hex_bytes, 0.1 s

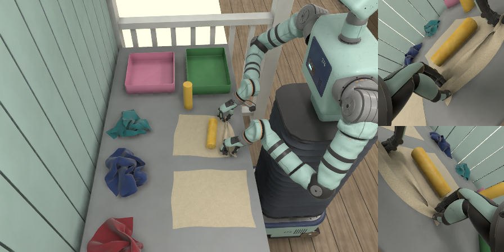R 148 1055 930, -1 100 0, -99 -1 -13, 1, tips 12 31 104, 18 44 105, 3 44 105. L 154 1054 744, -1 100 0, 100 1 -9, 16, tips 12 -24 104, 18 -51 105, 4 -53 105. Base. Camera 1067, -1 76 65, 100 2 0

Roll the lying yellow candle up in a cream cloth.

800800800800800800FDD8008008008008008008008008007FF7FB802800800800FFF8137A77B68018437D38008277EF800800800
